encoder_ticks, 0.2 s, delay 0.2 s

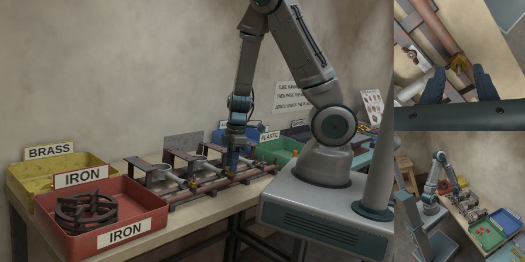R joints -15 28 -31 143 51 18 76, 359 -72 62, 1 -1 -100, -67 74 -1, 38. Torso joints 573. Base. Camera -30 960 470, 44 -86 -26, -87 -48 9
1877,2371,1692,3674,2626,2256,2910,38,573,0,0,2048

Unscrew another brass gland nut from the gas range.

1941,2398,1761,3675,2687,2217,2850,38,573,0,0,2048
